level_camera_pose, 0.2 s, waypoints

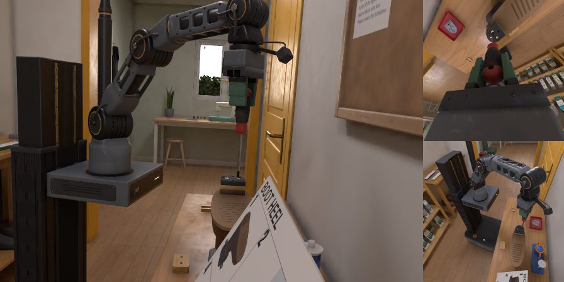R 69 15 762, 1 100 -1, -54 0 -84, 31. Base. Camera 390, 1 14 99, 100 -5 0
R517504440501600499446500416031 B500500500

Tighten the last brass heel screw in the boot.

R518504441500600499489499401021
